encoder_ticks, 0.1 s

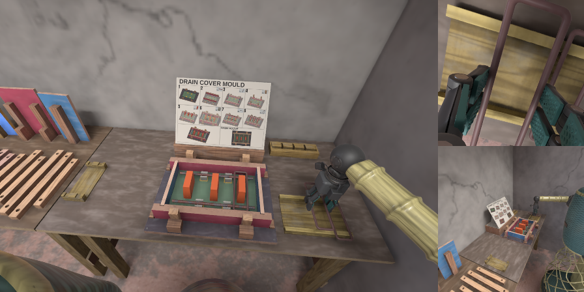R joints 117 116 60 120 -103 -91 25, 381 -684 854, 1 0 -100, -31 -95 0, 59. Torso joints 648. Base. Camera 66 -222 1492, 72 -19 -67, -23 -97 3
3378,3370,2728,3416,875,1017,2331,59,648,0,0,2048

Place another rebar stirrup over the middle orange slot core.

3388,3349,2764,3454,906,967,2382,54,648,0,0,2048
